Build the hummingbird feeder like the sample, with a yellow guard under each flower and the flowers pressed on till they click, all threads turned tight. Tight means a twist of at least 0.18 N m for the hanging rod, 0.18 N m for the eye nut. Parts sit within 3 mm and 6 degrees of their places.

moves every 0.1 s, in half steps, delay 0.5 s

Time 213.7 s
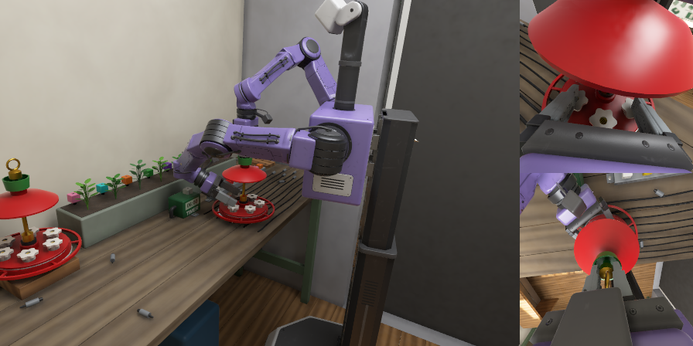C520 R490589539500600500553500585025e543499594 L484630539588547496495500400094e473561481

R498500501500612500500
R498500501500570500500
hold
hold
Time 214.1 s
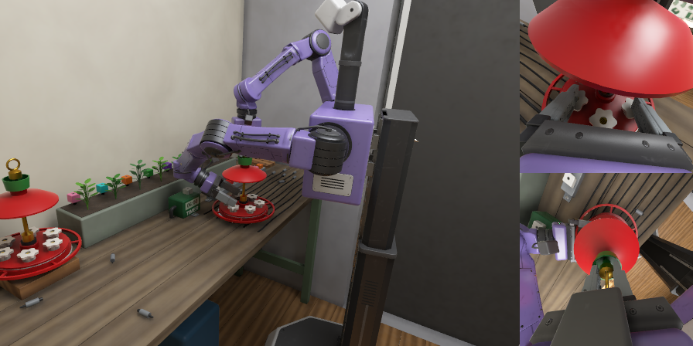C520 R490589539500600500598500519026e550493581 L484630539588547496495500400094e473560481

hold
R498500501500502500519
hold
hold
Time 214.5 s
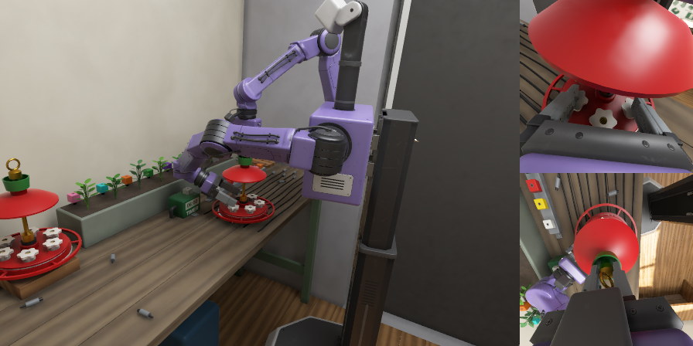C520 R490589539500600500588500452025e555491570 L484630539588547495495500400094e473561481

hold
R498496501500496500500 L497504500
R498470501500484500500 L487484500
R498438501500470500500 L474460500
